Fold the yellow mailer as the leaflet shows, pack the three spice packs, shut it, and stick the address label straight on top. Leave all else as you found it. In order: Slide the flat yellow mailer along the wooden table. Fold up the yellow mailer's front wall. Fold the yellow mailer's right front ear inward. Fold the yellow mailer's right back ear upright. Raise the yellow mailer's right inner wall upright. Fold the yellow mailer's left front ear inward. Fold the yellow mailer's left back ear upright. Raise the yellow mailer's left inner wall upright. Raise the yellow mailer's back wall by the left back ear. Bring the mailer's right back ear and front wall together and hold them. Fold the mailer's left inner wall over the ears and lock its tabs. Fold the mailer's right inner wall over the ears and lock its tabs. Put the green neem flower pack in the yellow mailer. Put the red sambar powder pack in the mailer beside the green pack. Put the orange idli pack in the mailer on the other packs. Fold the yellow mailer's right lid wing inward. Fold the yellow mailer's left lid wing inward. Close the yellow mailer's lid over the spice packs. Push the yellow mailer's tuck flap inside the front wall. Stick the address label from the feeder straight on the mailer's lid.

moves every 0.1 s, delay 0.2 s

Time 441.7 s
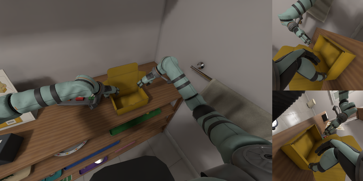C548 R515610360486594531406498465035t513516604i517563606m503563605e579597301 L467611338487594532412504452035t512485605i518437605m504437605e392562273 E487543

Le510542492
Le514542491
Le518542491
Le517532493
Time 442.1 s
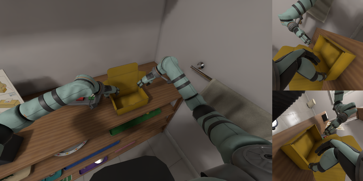C548 R515610359486594531406498465035t513516604i517563606m503563605e579597301 L468611338487594531412504452035t512485605i518437605m504437605e395576270 E487543

hold
hold
hold
B500501497
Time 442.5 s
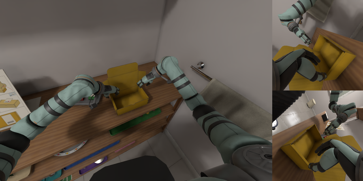C548 R515610359486594532406498465035t513516604i517563606m503563605e579597301 L467611338487594531412504452035t512485605i518437605m504437605e401589267 E487543

B502503485
B504505468
B506508453
B507510444
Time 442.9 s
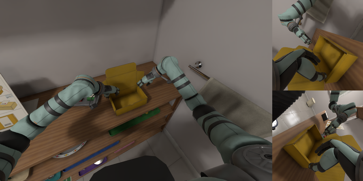C548 R515610360486594532406498465035t513516604i517563606m503563605e578597302 L467610338487594532412504452035t512485605i518437605m504437605e400589266 E487543

B507510443
B507508450
L500498498 B505506463
B502503481
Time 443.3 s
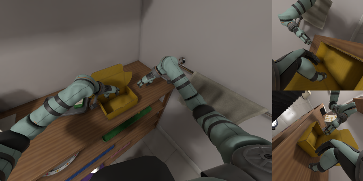C548 R515610360486594531406498465035t513516604i517563606m503563605e578597302 L468611338487594531412504452035t512485605i518437605m504437605e401589265 E487543

hold
hold
hold
hold
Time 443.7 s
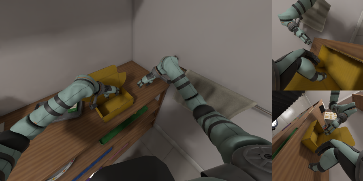C548 R515610359486594532406497465035t513516604i517563606m503563605e579597301 L467611338487594532412503452035t512485605i518437605m504437605e401589267 E487543

hold
E512500
E538500
E571499
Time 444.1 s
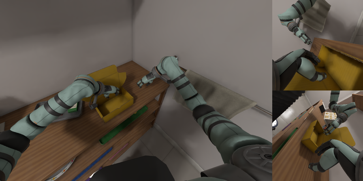C548 R515610359486594531406498465035t513516604i517563606m503563605e579597301 L468611338487594532412503453035t512485605i518437605m504437605e401589267 E487543

E598499
E611499
E604499
E579499
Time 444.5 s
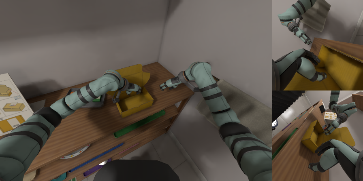C548 R555610349496594534400498496035t513516604i517563606m503563605e598597274 L503611343497594534402503482035t512485605i518437605m504437605e418589296 E505543

hold
hold
hold
hold
